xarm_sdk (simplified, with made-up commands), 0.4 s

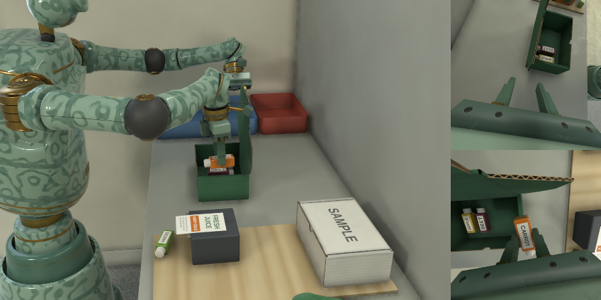R 545 -141 141, 6 -1 -100, 14 -99 2, 28. L 633 188 162, -1 -58 -82, -100 1 0, 44. Base. Camera 438 -1324 714, 9 90 -42, 99 -11 -1
right.set_servo_cartesian([545.1, -141.1, 140.6, 179.1, -3.6, 8.1])
right.set_gripper_position(213)
left.set_servo_cartesian([632.9, 188.0, 162.4, 179.9, -35.2, -90.6])
left.set_gripper_position(336)
base.move(0.0, 0.0, 0.0)

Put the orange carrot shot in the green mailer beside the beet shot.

right.set_servo_cartesian([550.5, -44.2, 109.7, 179.7, -4.0, -1.0])
right.set_gripper_position(193)
left.set_servo_cartesian([632.8, 188.1, 162.4, 179.9, -35.2, -90.6])
